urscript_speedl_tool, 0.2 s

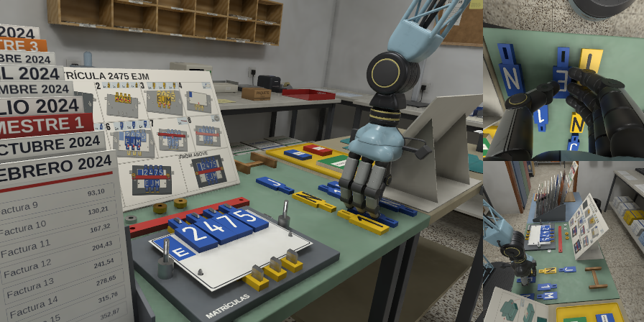R 303 303 774, -1 100 0, -72 -1 -69, 12, tips 0 -19 176, 30 17 178, 0 17 178, -30 16 179. Base. Camera 335, 3 29 96, 100 -9 0

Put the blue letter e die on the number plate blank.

speedl(in_tool([0.009, 0.054, -0.080, 0.00, 0.00, 0.00]), a=5)
rq_move(255)
set_thumb([0.000, 0.020, -0.014])
set_index([0.000, -0.012, -0.006])
set_middle([0.000, -0.012, -0.005])
set_ring([0.000, -0.012, -0.006])
set_base([0.000, 0.000, 0.00])
